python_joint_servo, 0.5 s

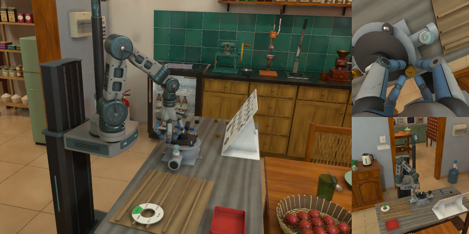R joints 47 -92 0 133 0 46 -158, 362 73 121, 0 0 -100, -91 -41 0, 39, tips 0 -29 157, 29 0 157, 0 29 157, -29 0 158. Torso joints 580. Base. Camera 816 -1187 705, -30 89 -34, 94 33 3
arm.servo_j([0.814, -1.612, 0.008, 2.325, -0.003, 0.808, -2.759])
arm.gripper.move(0.039)
arm.move_thumb(0.000, -0.029, 0.157)
arm.move_index(0.029, 0.000, 0.157)
arm.move_middle(0.000, 0.029, 0.157)
arm.move_ring(-0.029, 0.000, 0.158)
torso.move(0.580)
base.move(0.000, 0.000, 0.000)

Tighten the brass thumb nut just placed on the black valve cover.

arm.servo_j([0.806, -1.613, 0.004, 2.329, 0.004, 0.810, -2.872])
arm.move_thumb(0.000, -0.029, 0.156)
arm.move_index(0.030, 0.000, 0.157)
arm.move_middle(0.000, 0.028, 0.156)
